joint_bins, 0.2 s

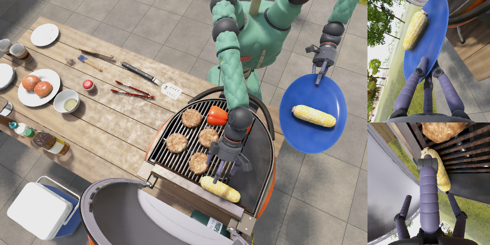R joints -2 56 10 33 -49 48 134, 869 -279 311, 59 -30 -75, -67 32 -67, 102. L joints 15 -21 51 119 135 43 -26, 507 168 315, 88 -38 -28, -47 -75 -47, 12. Torso joints 182. Camera 1007 -348 1175, -38 -6 -92, 3 100 -7

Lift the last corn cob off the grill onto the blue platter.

130 134 128 124 126 123 131 255 128 128 128 128 128 128 128 0 128
